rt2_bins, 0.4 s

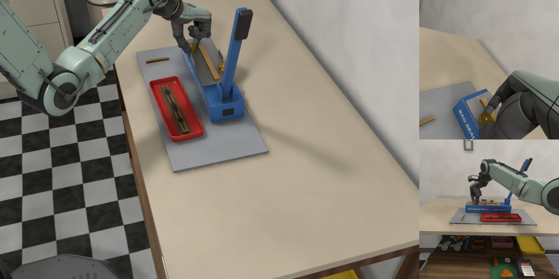R 575 368 94, 7 4 -100, 88 46 8, 8, tips 18 36 148, 21 74 150, 8 53 83, -13 48 73. Camera 263 -754 838, 22 69 -69, 95 -31 -1

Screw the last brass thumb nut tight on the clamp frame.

0 127 128 128 129 127 32 255 129 128 128 128 128 128 128 128 125 128 130 124
